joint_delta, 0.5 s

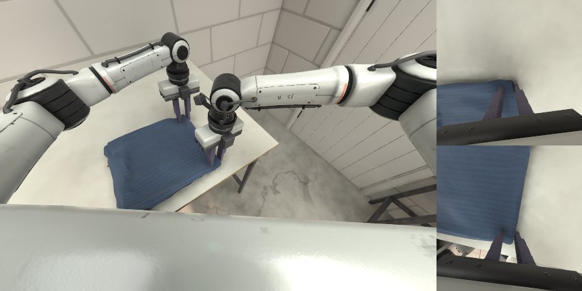R joints 88 13 -99 100 -89 75 48, 370 27 19, -7 10 -99, 61 -78 -13, 28. L joints 77 21 -78 65 74 -98 -100, 555 171 19, -7 10 -99, 61 -79 -12, 28. Torso joints 313. Base. Head 3 57. Camera 139 3 469, 54 3 -84, 5 -100 0

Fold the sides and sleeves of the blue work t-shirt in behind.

R499492499500497499511490 L495511500511501499500491 B500500500 E501500
